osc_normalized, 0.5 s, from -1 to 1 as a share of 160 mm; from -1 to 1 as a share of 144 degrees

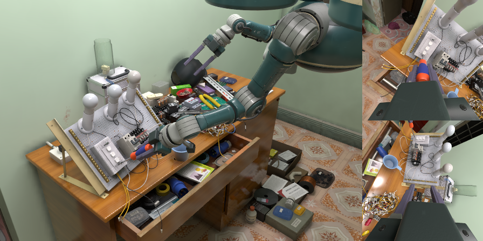R 439 96 431, 44 57 -69, 75 19 63, 42. L 348 456 275, 74 13 -66, 54 -70 47, 25. Camera -317 1025 909, 56 -65 -51, -75 -66 0

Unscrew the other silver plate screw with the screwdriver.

[0.000, 0.000, 0.000, 0.000, 0.000, 0.000, -0.06, -0.019, -0.002, 0.014, -0.042, -0.008, 0.036, 1.00]
